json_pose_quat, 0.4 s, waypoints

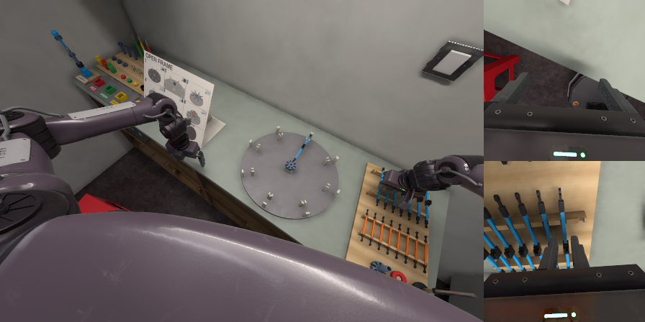R 521 -445 828, 25 -6 -96, 24 97 0, 20. L 436 332 828, 0 0 -100, 0 -100 0, 110. Base. Camera 121 17 1485, 49 13 -86, 26 -96 0
{"right": {"position": [0.521, -0.445, 0.828], "rotation": [0.131, 0.118, 0.984, -0.017], "gripper": 0.020}, "left": {"position": [0.436, 0.332, 0.828], "rotation": [0.000, 1.000, 0.000, -0.001], "gripper": 0.110}, "base": [0.000, 0.000, 0.000]}

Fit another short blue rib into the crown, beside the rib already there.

{"right": {"position": [0.521, -0.444, 0.799], "rotation": [0.132, 0.114, 0.985, -0.015]}, "left": {"rotation": [0.001, 1.000, 0.000, 0.000]}}
